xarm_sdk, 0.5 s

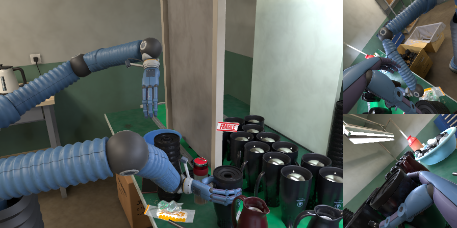R 943 -243 893, 99 -10 2, -10 -99 -1, 108, tips 14 -23 140, 22 100 143, 5 99 144, -11 102 139. L 695 -37 1174, 0 0 -100, 32 95 0, 116, tips 15 27 139, 23 -111 142, 6 -111 142, -10 -112 138. Camera 415 -1094 1574, 31 88 -37, 94 -34 -4
right.set_servo_cartesian([943.4, -242.7, 892.5, -32.8, -88.5, -152.9])
right.set_gripper_position(787)
right.move_thumb(14.2, -22.7, 139.8)
right.move_index(22.2, 100.5, 143.3)
right.move_middle(4.9, 99.3, 143.7)
right.move_ring(-11.0, 101.6, 138.7)
left.set_servo_cartesian([695.0, -37.1, 1173.9, 179.9, -0.1, 161.1])
left.set_gripper_position(850)
left.move_thumb(15.4, 27.4, 138.5)
left.move_index(23.3, -111.3, 141.9)
left.move_middle(5.6, -110.7, 142.3)
left.move_ring(-10.4, -111.7, 137.7)

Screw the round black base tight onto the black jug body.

right.set_servo_cartesian([943.3, -243.1, 887.1, -35.2, -88.6, -150.6])
right.set_gripper_position(678)
right.move_thumb(14.8, -2.9, 145.0)
right.move_index(21.9, 78.7, 143.7)
right.move_middle(5.0, 83.0, 142.5)
right.move_ring(-10.5, 95.3, 138.6)
left.set_servo_cartesian([694.8, -36.7, 1174.3, 179.9, -0.1, 161.1])
left.move_thumb(15.5, 27.5, 138.5)
left.move_middle(5.6, -111.3, 142.2)
left.move_ring(-10.4, -111.8, 137.7)
